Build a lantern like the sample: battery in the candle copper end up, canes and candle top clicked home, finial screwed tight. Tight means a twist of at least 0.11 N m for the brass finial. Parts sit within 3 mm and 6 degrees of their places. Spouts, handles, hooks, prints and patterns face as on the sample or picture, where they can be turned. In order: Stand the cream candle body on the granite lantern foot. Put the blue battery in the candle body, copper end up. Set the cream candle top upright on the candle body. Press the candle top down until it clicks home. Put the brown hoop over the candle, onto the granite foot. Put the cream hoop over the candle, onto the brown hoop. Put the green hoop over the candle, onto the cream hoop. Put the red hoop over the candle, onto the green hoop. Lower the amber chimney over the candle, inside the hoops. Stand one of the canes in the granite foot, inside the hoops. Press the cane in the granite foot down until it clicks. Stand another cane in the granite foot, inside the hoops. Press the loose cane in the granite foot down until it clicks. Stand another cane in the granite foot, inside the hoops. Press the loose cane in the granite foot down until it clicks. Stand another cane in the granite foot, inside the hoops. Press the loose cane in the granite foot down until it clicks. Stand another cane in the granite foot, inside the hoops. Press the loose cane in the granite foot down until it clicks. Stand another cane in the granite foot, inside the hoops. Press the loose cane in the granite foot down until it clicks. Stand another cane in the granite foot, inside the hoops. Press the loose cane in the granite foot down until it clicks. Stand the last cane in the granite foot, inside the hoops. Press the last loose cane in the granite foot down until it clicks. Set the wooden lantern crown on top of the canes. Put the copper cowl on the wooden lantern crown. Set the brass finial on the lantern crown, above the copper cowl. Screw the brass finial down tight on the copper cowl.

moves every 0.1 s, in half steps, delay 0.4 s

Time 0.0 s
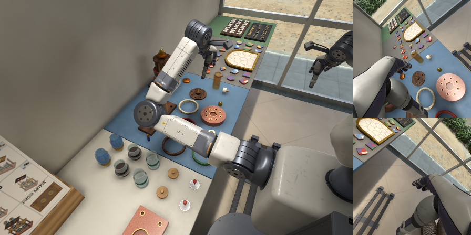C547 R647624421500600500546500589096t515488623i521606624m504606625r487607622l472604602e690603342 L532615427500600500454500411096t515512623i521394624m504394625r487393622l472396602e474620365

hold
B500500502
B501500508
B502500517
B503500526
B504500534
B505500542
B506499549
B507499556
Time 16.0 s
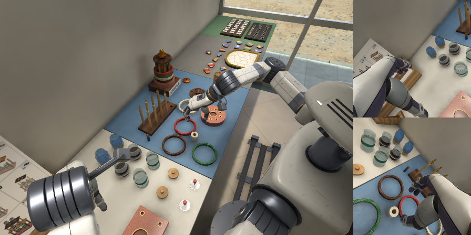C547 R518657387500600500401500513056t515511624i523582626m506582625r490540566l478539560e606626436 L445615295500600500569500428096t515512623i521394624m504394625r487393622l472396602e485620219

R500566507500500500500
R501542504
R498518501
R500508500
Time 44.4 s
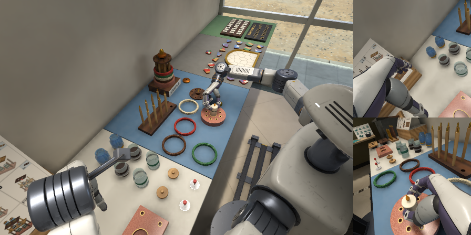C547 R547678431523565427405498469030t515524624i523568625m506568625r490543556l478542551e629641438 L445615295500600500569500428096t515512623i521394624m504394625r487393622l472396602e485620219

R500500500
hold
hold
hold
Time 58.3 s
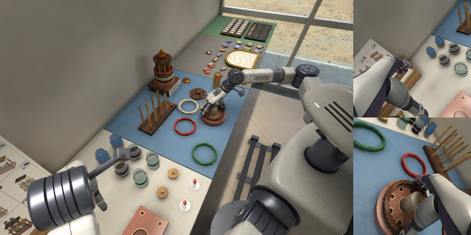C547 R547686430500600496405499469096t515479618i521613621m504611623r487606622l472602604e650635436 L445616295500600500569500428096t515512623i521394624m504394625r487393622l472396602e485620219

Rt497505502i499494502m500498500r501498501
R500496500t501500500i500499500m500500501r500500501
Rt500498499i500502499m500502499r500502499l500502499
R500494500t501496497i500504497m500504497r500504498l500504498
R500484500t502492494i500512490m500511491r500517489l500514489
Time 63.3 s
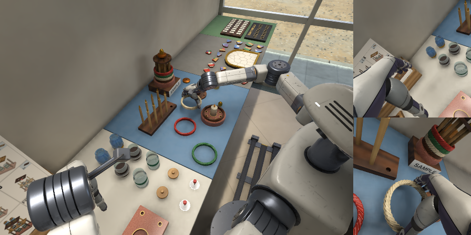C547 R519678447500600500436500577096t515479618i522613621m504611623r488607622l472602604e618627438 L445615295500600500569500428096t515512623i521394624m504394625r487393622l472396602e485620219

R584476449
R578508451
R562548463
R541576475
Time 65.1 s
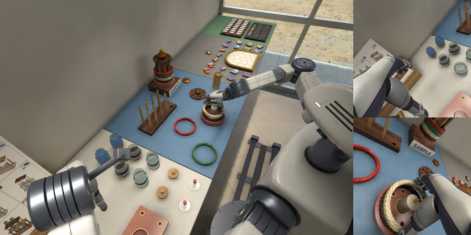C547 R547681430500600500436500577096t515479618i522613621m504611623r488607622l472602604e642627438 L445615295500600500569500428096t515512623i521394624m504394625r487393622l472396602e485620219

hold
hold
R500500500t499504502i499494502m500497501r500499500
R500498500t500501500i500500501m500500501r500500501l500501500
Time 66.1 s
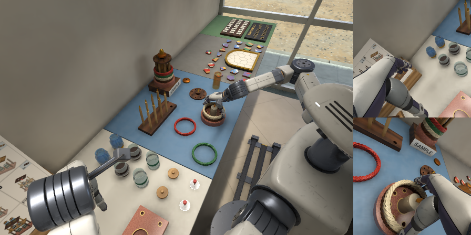C547 R547682430500600500436500577096t516476617i522615620m504613622r487609621l472604602e642628438 L445616295500600500569500428096t515512623i521394624m504394625r487393622l472396602e485620219

R475478417500506500500t499500500l499505495e429476504
R468492397500506500500l499504496
R468506390500508500500t500500501i500500501
R468512387499508498500
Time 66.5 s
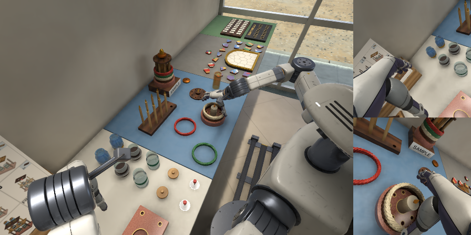C547 R545676425500600500437500578096t515468610i522625611m504625613r487624611l472617592e638625438 L445615295500600500569500428096t515512623i521394624m504394625r487393622l472396602e485620219

R470520389499508498500
R467524388500508500500e367506469
R468530393500506500500e373508460
R468534393500506500500e373484446
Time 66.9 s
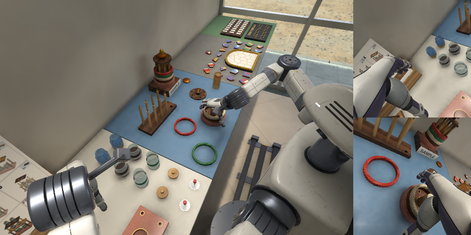C547 R539675404500600500442500581096t515468612i522625611m504625613r487626609l471621588e618623438 L445615295500600500569500428096t515512623i521394624m504394625r487393622l472396602e485620219

R472544399499506498500e381470437
R475546414500506500500e399480437
R484544440
R492536469500502500500
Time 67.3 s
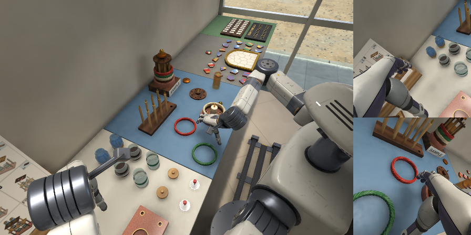C547 R533681382500600500446500584096t515468612i522625612m504625613r487626609l471621588e592624430 L445616295500600500569500428096t515512623i521394624m504394625r487393622l472396602e485620219

R497520490
hold
hold
hold
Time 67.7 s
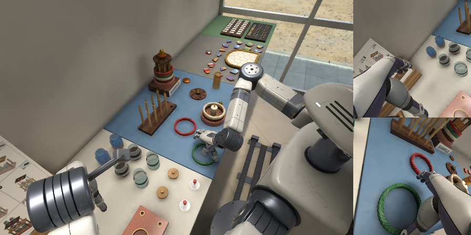C547 R529690368500600501448500586096t515468612i522625612m504625613r487626609l471621588e577623420 L444616295500600500569500428096t515512623i521394624m504394625r487393622l472396602e485620219

R498508501t500507505i500486510m500488509r500487509l501489510
R498518501t500513508
R500522500i500486508m500487508r500487508l501489509
R500516500498502501500m500494503r500495503
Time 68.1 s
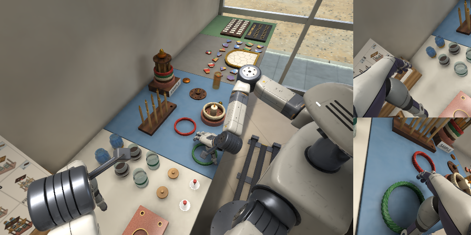C547 R529691368500600500448500586096t515468612i522625612m504625613r487626609l471621588e576624420 L445615295500600500569500428096t515512623i521394624m504394625r487393622l472396602e485620219

R500510500t500500501m500500499r500494503l500494504
Rt500499498i499493503m500500499
Rt501504501i499490504m500498500
Rt500507502
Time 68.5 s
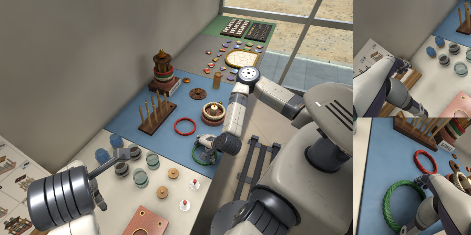C547 R529694368499600500449500586096t515477618i522613620m504612622r487611619l472608599e576626420 L445615295500600500569500428096t515512623i521394624m504394625r487393622l472396602e485620219

Rt500511504i499488505m500494503r500496501l500498502
hold
Ri499486505
hold
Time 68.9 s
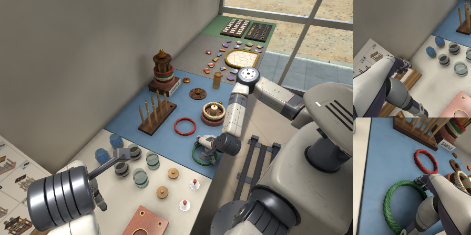C547 R529694368499600500449500586096t515477617i521612621m504611622r487607621l472604602e576626420 L445616295500600500569500428096t515512623i521394624m504394625r487393622l472396602e485620219

Rt498509502r501497501
R501498502
R502484503
R505460514
R508436531e538446522
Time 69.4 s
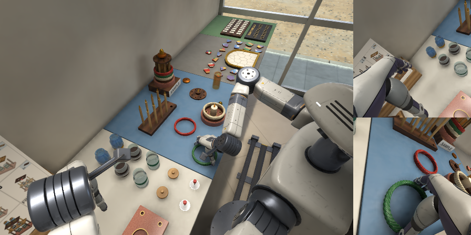C547 R529694368499600500449499586096t516478618i521613621m504611623r487606621l472602603e576626420 L445615295500600500569500428096t515512623i521394624m504394625r487393622l472396602e485620219

R516424553t497508502e561412527
R521422571e584416535
R525428583e602440543
R527438589
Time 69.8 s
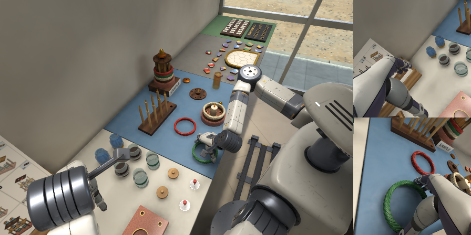C547 R530687371500600500449500586096t516479618i522613621m504611623r487606621l472602603e579621422 L444616295500600500569500428096t515512623i521394624m504394625r487393622l472396602e485620219

R527446596
R528452598
R529460599
R530468604
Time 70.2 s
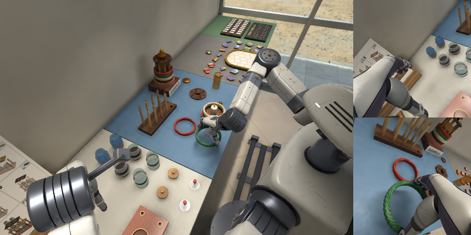C547 R534673387499600500449500586096t515479618i522613621m504611623r487606621l472602603e598608430 L445615295500600500569500428096t515512623i521394624m504394625r487393622l472396602e485620219

R530480607501500502500
R530494607
R528518598
R524544581
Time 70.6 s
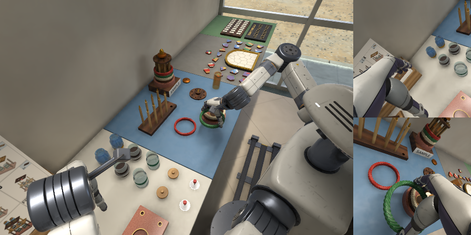C547 R541664410500600499449500586096t515479618i522613621m504611623r487606621l472602603e620608435 L445615295500600500569500428096t515512623i521394624m504394625r487393622l472396602e485620219

R515558556t497509503
R508550529
R503532508
hold
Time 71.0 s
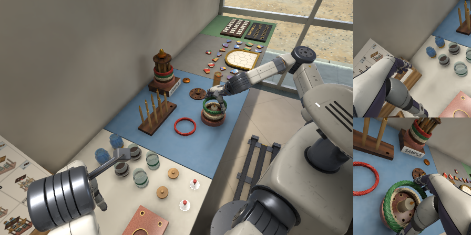C547 R546667426499600500449500586096t515479618i522613621m504611623r487606621l472602603e636615437 L445615295500600500569500428096t515512623i521394624m504394625r487393622l472396602e485620219

R499502498
hold
Ri499486505m501496500
R500500500
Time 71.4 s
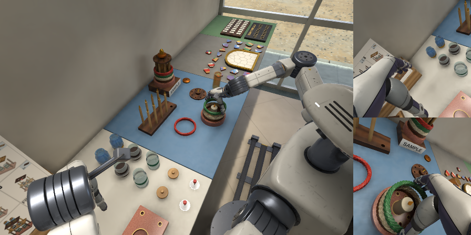C547 R547675430499600500449500586096t515479618i522613621m504611623r487607621l471602603e639619437 L445615295500600500569500428096t515512623i521394624m504394625r487393622l472396602e485620219

R499506498500500503500
R499510498498500504500
R500512500498500504500
R500510500
R500508500
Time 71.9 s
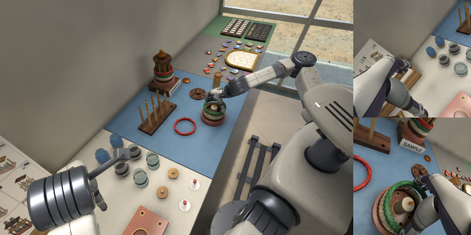C547 R547675430499600500449499586096t514479618i522613621m504611623r487607621l471602603e639619437 L445616295500600500569500428096t515512623i521394624m504394625r487393622l472396602e485620219

R499506498
R500504500
hold
Rt499509502m500496501r501496501
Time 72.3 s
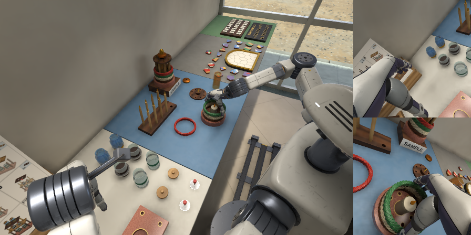C547 R546677430497600499449499586096t514479618i522613621m504611623r487607621l471602603e639620437 L445615295500600500569500428096t515512623i521394624m504394625r487393622l472396602e485620219

hold
hold
Rt497505502i499493503m500498500r501498501
R500498500t499500500i500499500m501500500r499500500
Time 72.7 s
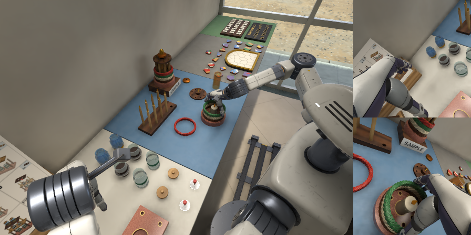C547 R546677430497600499449499586096t515479618i522613621m504611623r487607621l471602603e639621438 L445615295500600500569500428096t515512623i521394624m504394625r487393622l472396602e485620219

R500496500t500498499i500502499m500502499r500502499l500502498
R500494500t501496497i500504497m500504497r500504498l500504497
R500486500t501493495i500513489m500511492r501516490l500512491
R496478498t499490491i500517486m500512491r501514491l499515488e496482498
R483478493t500494495i499511490l499512490
R464488484t500498499i499501498r500506495l499508493
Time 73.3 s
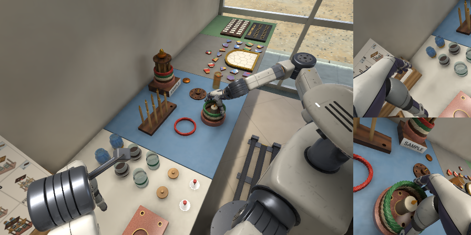C547 R546677430497600499449499586096t515477617i522614621m504613622r487608621l472603603e639620437 L445615295500600500569500428096t515512623i521394624m504394625r487393622l472396602e485620219

R440506474500500497500
R421522465t500501501
R409532459500500497500
R409536459i500499501e387506487
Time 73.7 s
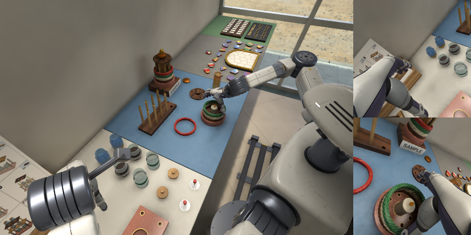C547 R544673429496600499449499586096t515467610i521629609m504625613r488623612l471619591e636617437 L445615295500600500569500428096t515512623i521394624m504394625r487393622l472396602e485620219

R409538459502500499500
R413540461502500499500
R419544462
R431544468
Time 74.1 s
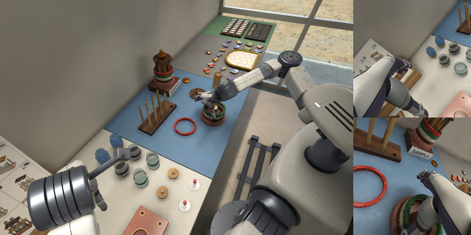C547 R529678422498600499449500586096t515468611i521625611m504625613r488626609l470621588e615619437 L445616295500600500569500428096t515512623i521394624m504394625r487393622l472396602e485620219

R449538477500500500500
R471528487e464508484
R489514495e485504493
R497504500e496498498
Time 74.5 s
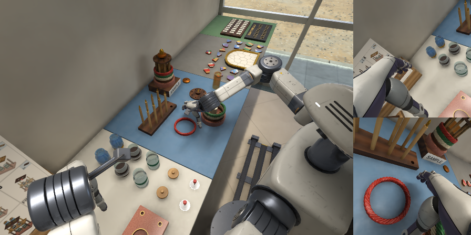C547 R512686414500600500449500586096t515468611i521625612m504625613r488626609l470621588e596623432 L444616295500600500569500428096t515512623i521394624m504394625r487393622l472396602e485620219

Re504500502
hold
hold
R500508500t500507505i500487509m500488509r500488509l502489510
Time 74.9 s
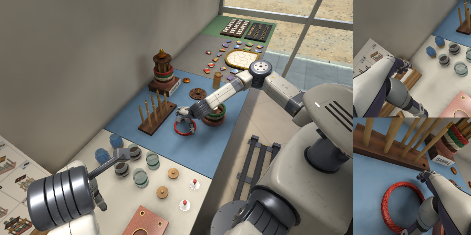C547 R507691412500600500449500586096t515468611i521625612m504625613r488626609l470621588e591625430 L445615295500600500569500428096t515512623i521394624m504394625r487393622l472396602e485620219

R500516500t500513508
R500522500i500487508m500488508r500488508l501489509
R500518500
Rt500500501i500499500m499500500r500494503l500495503
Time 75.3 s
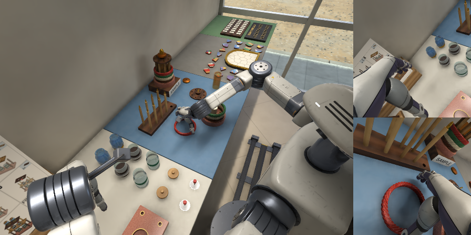C547 R507691412500600500449500586096t515469612i521622614m504623615r488624611l471619590e591625430 L445615295500600500569500428096t515512623i521394624m504394625r487393622l472396602e485620219

Rt500497498i500497501m500500499
Rt500502500i500494502m500498500r500497502
Rt500506502i500493503m500497501
Rt500508503i500495502
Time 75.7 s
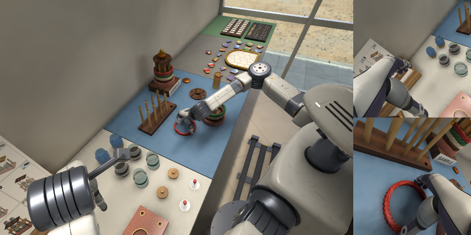C547 R506694412499600500449500586096t515477618i521613620m504613622r488611619l472608600e591627430 L445615295500600500569500428096t515512623i521394624m504394625r487393622l472396602e485620219

Rt500510503i500491504m500494502r500496501l500497502
Rt500510503i500488505m500493503r500495501
Rl500497502
Rt498508502i500486505m500492502
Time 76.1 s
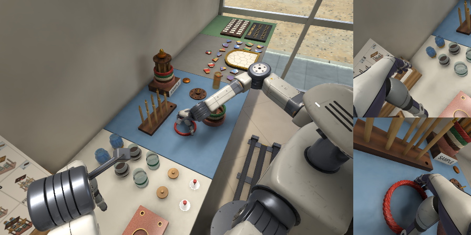C547 R507694412500600500449500586096t515478618i521613620m504612622r488608621l472606601e591627430 L445615295500600500569500428096t515512623i521394624m504394625r487393622l472396602e485620219

R500498500
R501486502
R504462502
R508432504
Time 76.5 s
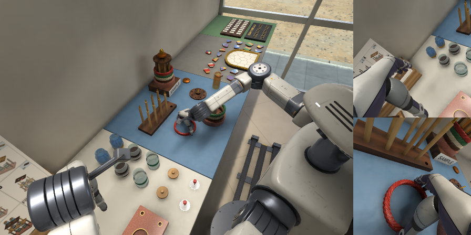C547 R506694412499600500449500586096t516480618i521613621m504612623r488606621l472602603e591627430 L445615295500600500569500428096t515512623i521394624m504394625r487393622l472396602e485620219

R517412507500498500500e523450505
R531406512e539444509
R547408521
R563420526t497508502m500493501
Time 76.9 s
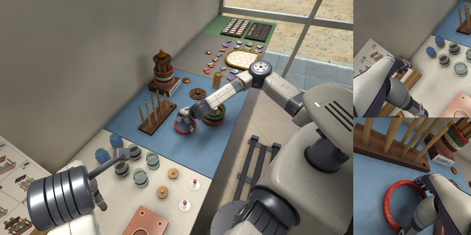C547 R507687412500600500449500586096t516480618i521613621m504611623r487606621l472602603e593624430 L445616295500600500569500428096t515512623i521394624m504394625r487393622l472396602e485620219

R575436532
R583452537
R591470541e603490517
R596488542e607498512
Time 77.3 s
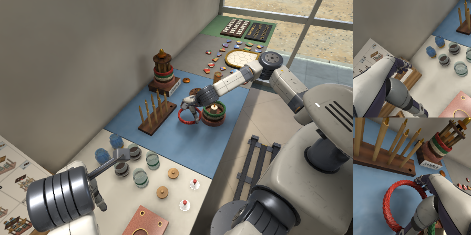C547 R516670416499600500448500586096t516480618i521613621m504611623r487606621l472602603e603614433 L444616295500600500569500428096t515512623i521394624m504394625r487393622l472396602e485620219

R592508540e605512509
R583526537e597522505
R564538528
R536536516i499487504m501494501r501497501
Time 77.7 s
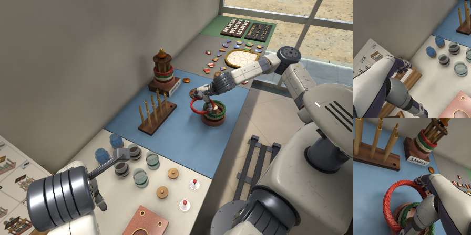C547 R533663424499600500448500586096t515479618i521613621m504611623r487606621l472602603e623612436 L445615295500600500569500428096t515512623i521394624m504394625r487393622l472396602e485620219

R515526507
hold
hold
hold
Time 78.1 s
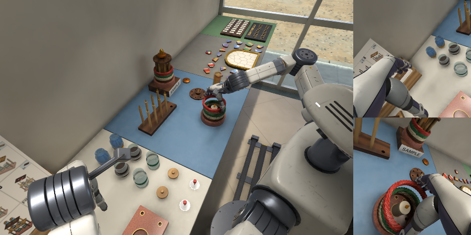C547 R547669429500600500448500586096t515479618i521612621m504611623r488606621l472602603e639616437 L445615295500600500569500428096t515512623i521394624m504394625r487393622l472396602e485620219

R500506500
R500510503500500503500
R500512503
R500510503
R500508500
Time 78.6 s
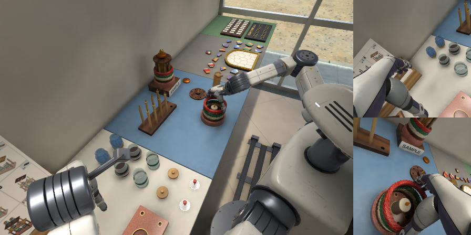C547 R547670430500600500448500586096t515479618i521612621m505611623r488606621l472602603e639617437 L445615295500600500569500428096t515512623i521394624m504394625r487393622l472396602e485620219

R499508498
hold
hold
hold
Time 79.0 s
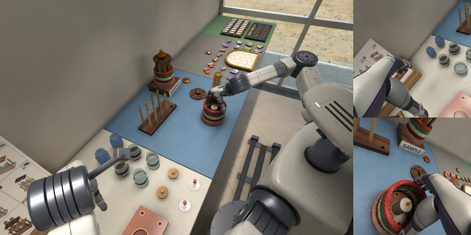C547 R547673430498600500448499586096t515479618i521612621m505611623r488606621l472602603e639619437 L445615295500600500569500428096t515512623i521394624m504394625r487393622l472396602e485620219

R500498500t498505502i499494502m500497500r501499500
Rt500499500i500500501m500500501r500499500
R500496500t498498499i500502499m500502499r500502500l500502499
R500494500t501496497i500503497m500504497r500504498l500505497
R500490500t502492495i500511491m500510491r500517489l499513491
R500484500t499490491i500515487m500513490r500514490l500512491
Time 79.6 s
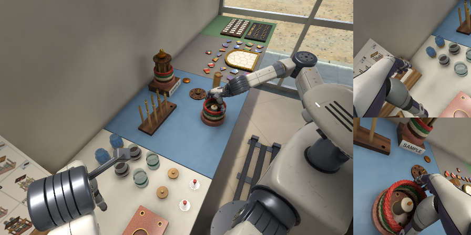C547 R547673430498600500448499586096t515478618i521614621m505612623r488606621l472602603e639619437 L445615295500600500569500428096t515512623i521394624m504394625r487393622l472396602e485620219

R500472500t499494495i500509492m500509493r500510493l499512490
R501462502t499497498i500501498r500506496l499507493
R501466502l499505495
R500476500t501500500
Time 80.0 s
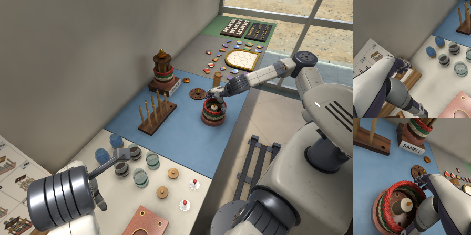C547 R547672430498600500448499586096t516472614i521620615m505619617r488617615l471611597e639618437 L445615295500600500569500428096t515512623i521394624m504394625r487393622l472396602e485620219

Rm499500500
R498496501i500500501
hold
R500500500
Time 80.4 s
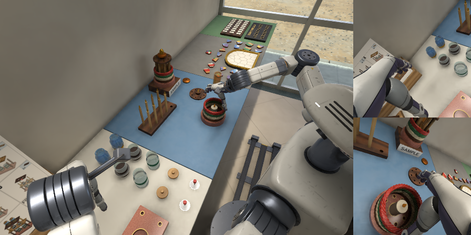C547 R547665430498600500448499586096t515468611i521625611m505625612r488625609l471620590e640616437 L445615295500600500569500428096t515512623i521394624m504394625r487393622l472396602e485620219

hold
Rt500501501i500499501
Rt500505504i501495505m501497503r499491504l500499501
Rt502510508i502488509m502491507r499460507l502479514
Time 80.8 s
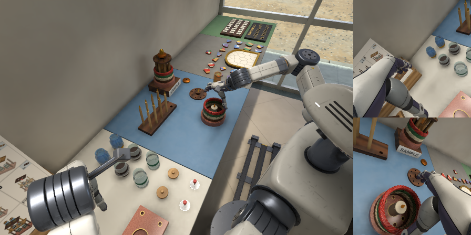C547 R547664430498600500448499586096t515468611i521625612m504625612r488625609l470621588e640616437 L445615295500600500569500428096t515512623i521394624m504394625r487393622l472396602e485620219

Rt502515510i502485510m502485510r501424483l505443514
Rt502515508i501486508m502485510r503429459l508424485
Rm501489506r503459453l506443458
Rt498505502r501489472l503476461
Rr501499490l501496483
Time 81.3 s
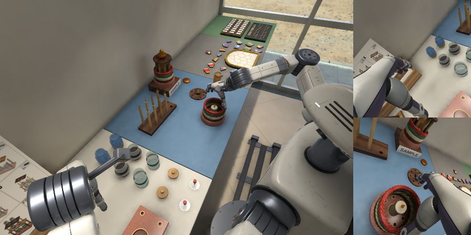C547 R547664430498600500448499586096t516477618i523615620m505617619r487581614l472596603e640616437 L445615295500600500569500428096t515512623i521394624m504394625r487393622l472396602e485620219

Rl501500497
R502496506t500513502i500488501m500488500r500500498l501500496
R504490517t500512501
R509486540500498500500t500513501i500488500m500488500e524494495
